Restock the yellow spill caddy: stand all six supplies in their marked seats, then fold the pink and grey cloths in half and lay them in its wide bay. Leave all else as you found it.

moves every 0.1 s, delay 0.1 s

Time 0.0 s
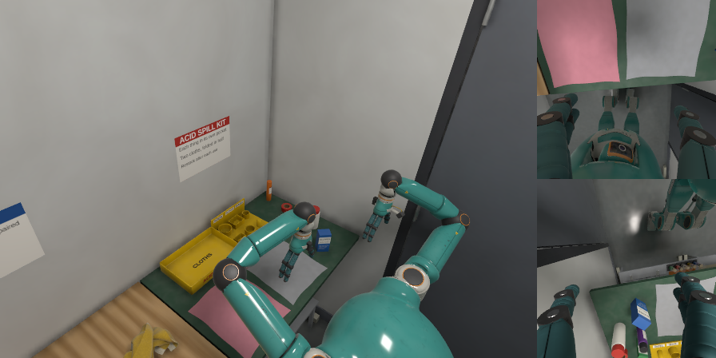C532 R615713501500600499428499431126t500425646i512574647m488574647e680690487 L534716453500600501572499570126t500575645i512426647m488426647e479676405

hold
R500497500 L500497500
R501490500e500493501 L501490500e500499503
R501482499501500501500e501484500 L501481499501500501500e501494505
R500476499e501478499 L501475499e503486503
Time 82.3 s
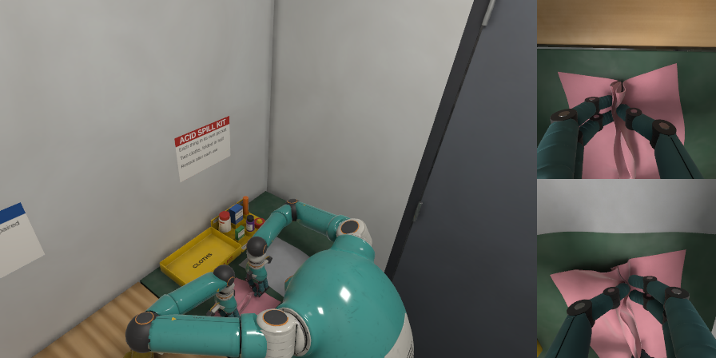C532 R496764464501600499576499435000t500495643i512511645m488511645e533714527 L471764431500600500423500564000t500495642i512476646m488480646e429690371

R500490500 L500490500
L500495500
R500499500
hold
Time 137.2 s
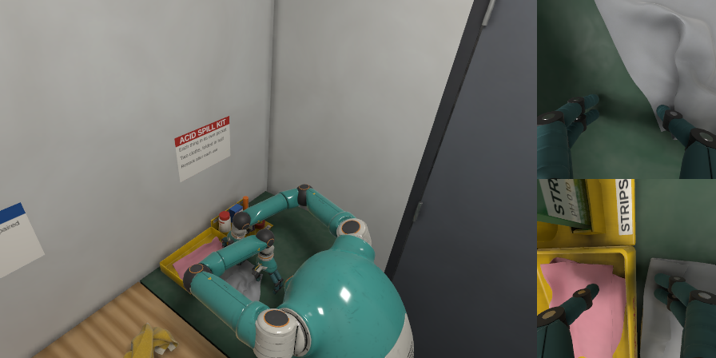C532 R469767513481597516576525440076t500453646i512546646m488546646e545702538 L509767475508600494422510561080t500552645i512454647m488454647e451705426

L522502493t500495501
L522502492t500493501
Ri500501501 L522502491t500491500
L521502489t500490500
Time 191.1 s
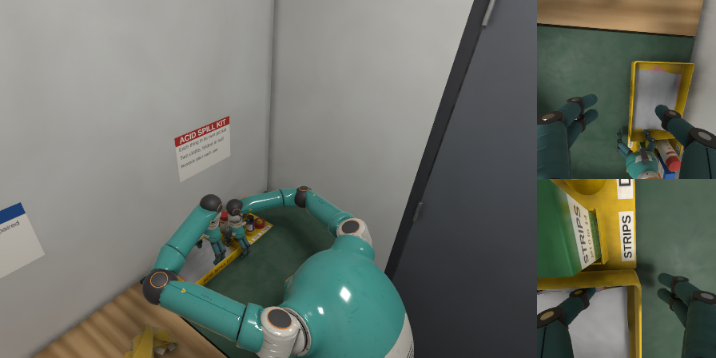C532 R473767521502600499578498438085t500448646i512551647m488551646e544703537 L452718469489599508422487562079t500549646i512452647m488452647e434677395

R500502500
hold
R500502500
R500502500
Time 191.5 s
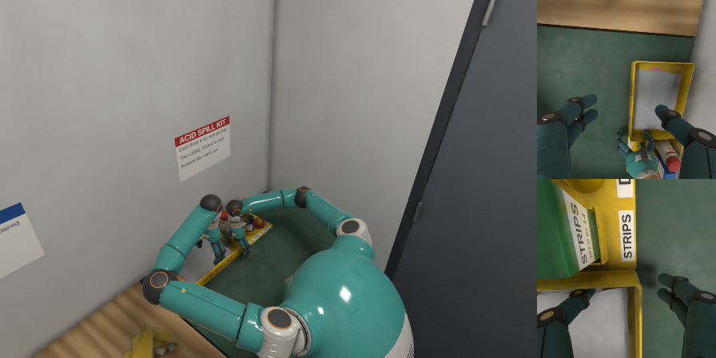C532 R473767521501600499578498438085t500448646i512551647m488551646e544704537 L452718469489599508422487562079t500549646i512452647m488452647e434677395

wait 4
R500501500
R500502500
R500502500
R500502500
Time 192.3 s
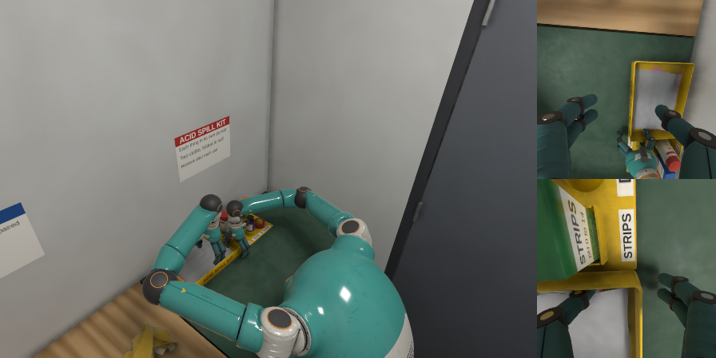C532 R473768521501600499578499438085t500448646i512551647m488551646e544704537 L452718469489599508422487562079t500549646i512452647m488452647e434677395

Rt500500499
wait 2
R503501499t500499500
R505501497
R506501496
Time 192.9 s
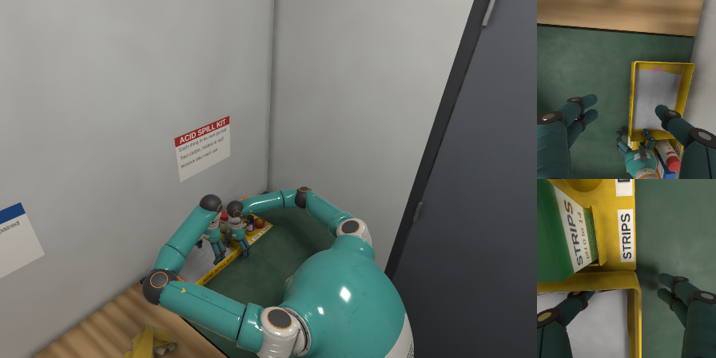C532 R474768521501600500578499438087t500447645i512551647m488551646e545704537 L452718469489599508422487562079t500549646i512452647m488452647e434677395

R506501496
R506500496t500502501
R506500497
R504501498
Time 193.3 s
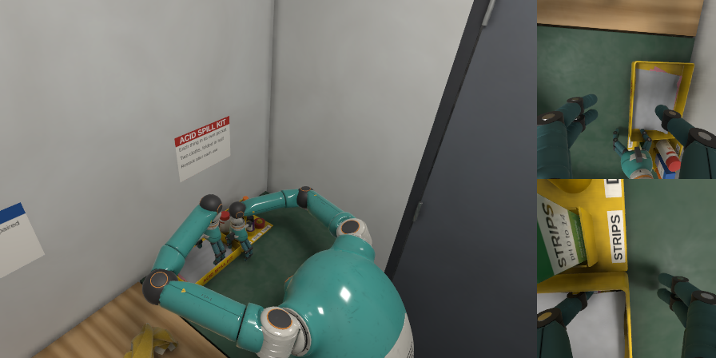C532 R476768519501600500578499438087t500446645i512551647m488551646e546704538 L452718469489599508422487562079t500549646i512452647m488452647e434677395

hold
Rt500503500
R500501500
hold
R502501499
R504501497
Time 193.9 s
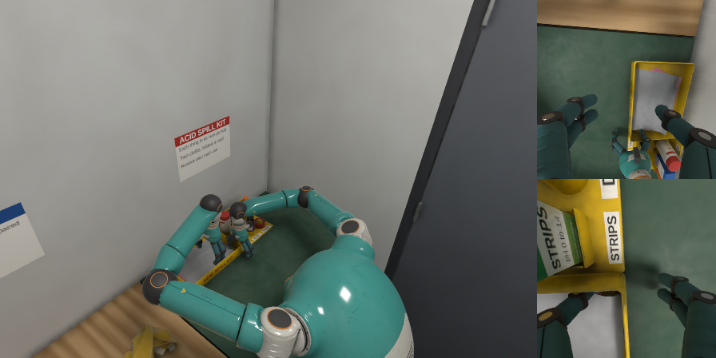C532 R477768519501600500578499438086t500448645i512551647m488551646e547704538 L452718469489599508422487562079t500549646i512452647m488452647e434677395

R505501496
R504501497
R503501498
hold
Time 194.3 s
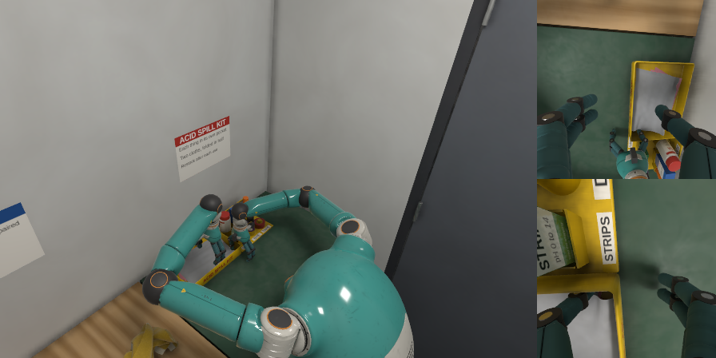C532 R478768518501600500578499438086t500448645i512551647m488551646e548704539 L452718469489599508422487562079t500549646i512452647m488452647e434677395

hold
hold
R500497500t500502501
R500492500
R499483501
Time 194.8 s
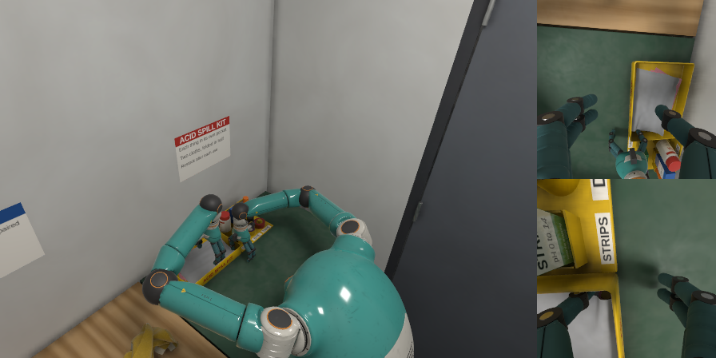C532 R479767517501600499578498438085t500449646i512551647m488551646e549704539 L452718469489599508422487562079t500549646i512452647m488452647e434677395

R499475501t500499500
R500466500
R500459499
R501455494501500501500t500499499
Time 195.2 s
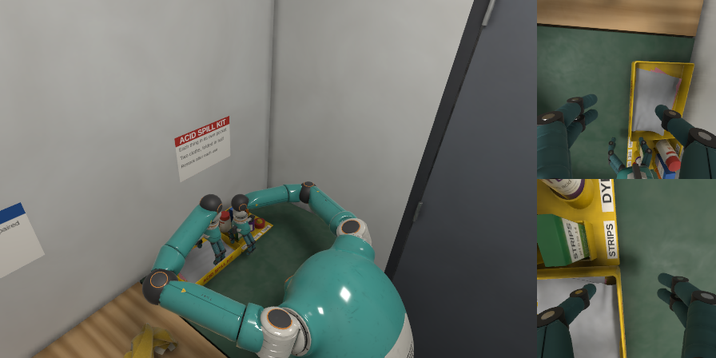C532 R479755517501600499578498438085t500449646i512551647m488551646e549699539 L452718469489599508422487562079t500549646i512452647m488452647e434677395

R502455488502500503500
R503457483504500504500
R503457479504500505500
R503459478504500505500
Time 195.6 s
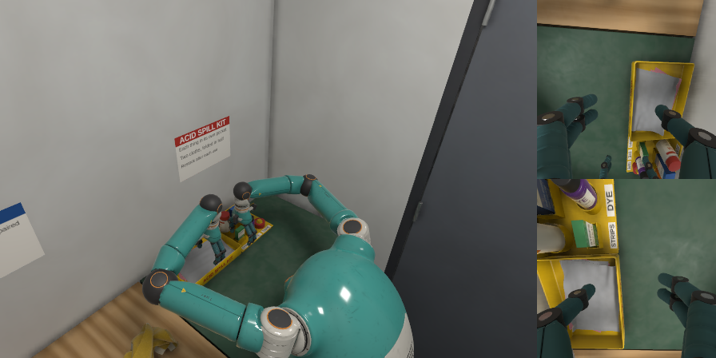C532 R479736512496600503578505438086t500448645i512551647m488551646e548690540 L452718469489599508422487562079t500549646i512452647m488452647e434677395

R502463480504500504500
R501473485502500503500
R501484491501500502500e499484497
R501492496e502487499 L500500500
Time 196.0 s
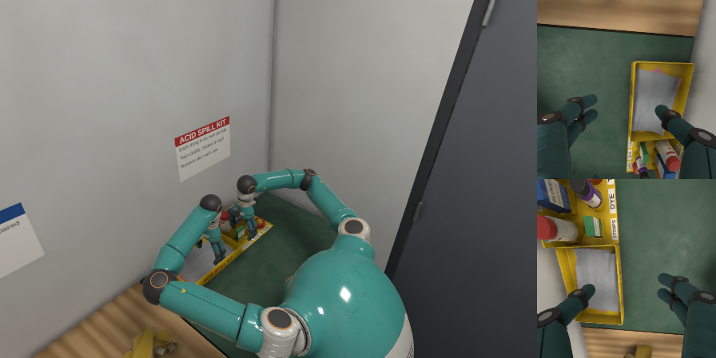C532 R479722504490599507578512438086t500448645i512551647m488551646e546682538 L452718469489599508422487562079t500549646i512452647m488452647e434677395

R500497499
hold
hold
hold
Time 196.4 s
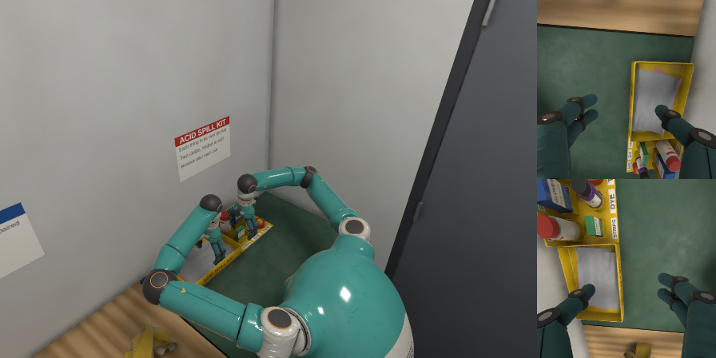C532 R479720503490599508578513438086t500448645i512551647m488551646e546679537 L452718469489599508422487562079t500549646i512452647m488452647e434677395

hold
hold
hold
hold
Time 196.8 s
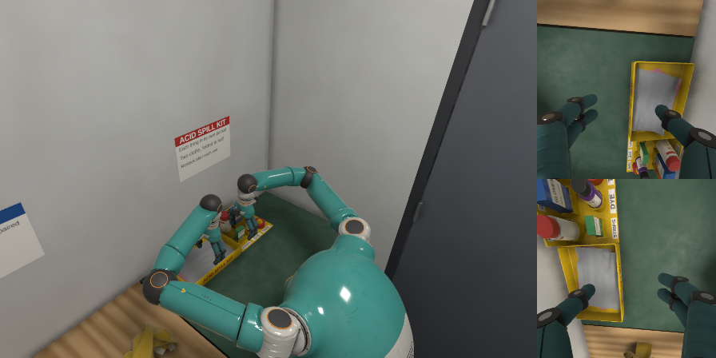C532 R479720503490599508578513438086t500448645i512551647m488551646e546679537 L452718469489599508422487562079t500549646i512452647m488452647e434677395

hold
hold
hold
hold
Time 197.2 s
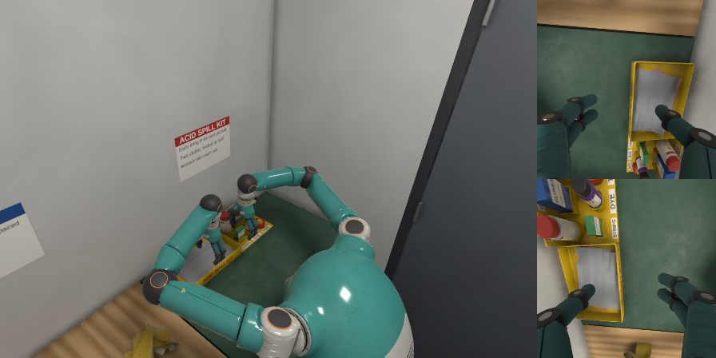C532 R479720503490599508578513438086t500448645i512551647m488551646e546679537 L452718469489599508422487562079t500549646i512452647m488452647e434677395

done
